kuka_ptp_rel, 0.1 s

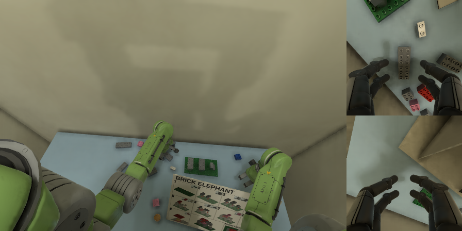R joints 23 -33 49 79 141 117 -6, 357 -313 130, 0 0 -100, -56 83 0, 24, tips 18 -20 146, 18 20 146, -18 20 146, -18 -19 146. L joints -12 -14 49 44 28 -95 12, 453 121 57, 0 0 -100, -88 47 0, 64, tips 18 40 147, 18 -40 146, -18 -40 147, -18 40 146. Torso joints 836. Base. Camera 104 12 932, 57 10 -81, 17 -99 0

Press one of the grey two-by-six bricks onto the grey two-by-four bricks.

R: GRIP(24.0)
L: PTP_REL {A1 0.01, A2 0.91, A3 -1.29, A4 -0.71, A5 -0.58, A6 1.41, A7 -0.58}
L: GRIP(55.4)
L: SET_thumb({thumb_x 0.0, thumb_y -2.0, thumb_z 0.0})
L: SET_index({index_x 0.0, index_y 2.0, index_z 0.0})
L: SET_middle({middle_x 0.0, middle_y 2.0, middle_z 0.0})
L: SET_ring({ring_x 0.0, ring_y -2.0, ring_z 0.0})
